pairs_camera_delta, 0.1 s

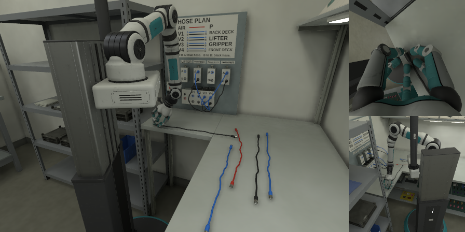R -112 41 1261, -48 74 47, 81 58 -6, 33, tips 0 -24 146, 24 -7 147, 15 20 146, -15 20 146, -23 -8 146. Base. Camera 530, -2 -93 -37

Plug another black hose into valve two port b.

position x=+0 y=+4 z=+1 rotation rx=+0.0 ry=+0.1 rz=+0.0 grip=-3 thumb thumb_x=+0 thumb_y=+1 thumb_z=+0 index index_x=-3 index_y=+0 index_z=-1 middle middle_x=-1 middle_y=-1 middle_z=-1 ring ring_x=+1 ring_y=-2 ring_z=-1 little little_x=+2 little_y=+1 little_z=-1 | base forward=+0 left=+0 turn_left=+0.0
